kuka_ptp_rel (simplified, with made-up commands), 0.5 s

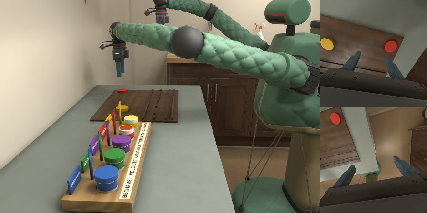R joints 133 46 -109 103 -60 97 -126, 703 -233 293, 0 0 -100, 0 -100 0, 110. L joints 110 22 -101 77 108 -91 54, 898 31 137, 0 0 -100, 1 -100 0, 73. Torso joints 476. Base. Camera 595 1368 429, 7 -94 -34, -100 -7 -1

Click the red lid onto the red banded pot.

R: PTP_REL {A1 0.05, A2 -0.04, A3 0.02, A4 0.10, A5 0.01, A6 -0.01, A7 0.12}
L: PTP_REL {A1 -4.59, A2 -6.39, A3 -0.76, A4 -4.39, A5 -2.33, A6 3.51, A7 1.57}
